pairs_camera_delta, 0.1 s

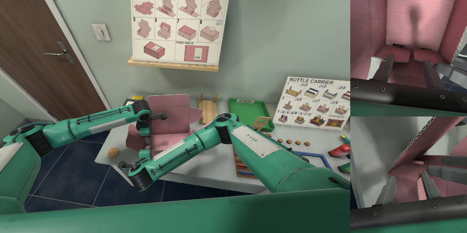R -135 187 692, -6 -15 99, -5 -99 -15, 49. L -141 106 728, 0 64 77, 4 77 -64, 57. Base. Head -4 50. Camera 1438, 0 -64 -77

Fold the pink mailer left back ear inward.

R: position x=+1 y=+6 z=+7 rotation rx=-1.8 ry=+0.3 rz=-0.3 grip=-2 | L: position x=+1 y=+7 z=+5 rotation rx=-0.1 ry=+0.4 rz=-0.4 grip=+1 | base forward=+0 left=+0 turn_left=+0.0
